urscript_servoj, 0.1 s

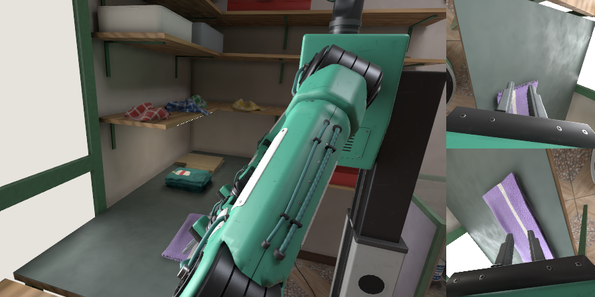R joints 30 25 -91 116 -6 -87 13, 383 -16 880, 58 6 -81, -80 21 -55, 25. L joints 24 53 -84 126 -9 -71 -8, 383 206 880, 60 -3 -80, 79 -12 60, 25. Torso joints 825. Base. Camera 128 764 1387, 28 -92 -28, -95 -31 5
servoj([0.5264, 0.4359, -1.5824, 2.0214, -0.0992, -1.5208, 0.2252]) # right
rq_move(196) # right
servoj([0.4204, 0.9248, -1.4743, 2.1942, -0.1514, -1.2373, -0.1349]) # left
rq_move(198) # left
set_torso([0.825])
set_base([0.000, 0.000, 0.0000])

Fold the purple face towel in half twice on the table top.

servoj([0.5165, 0.4211, -1.5186, 2.0292, 0.0044, -1.5450, 0.2815]) # right
servoj([0.5087, 0.9126, -1.4830, 2.1883, 0.0201, -1.2330, -0.2868]) # left
set_base([0.000, 0.000, 0.0002])
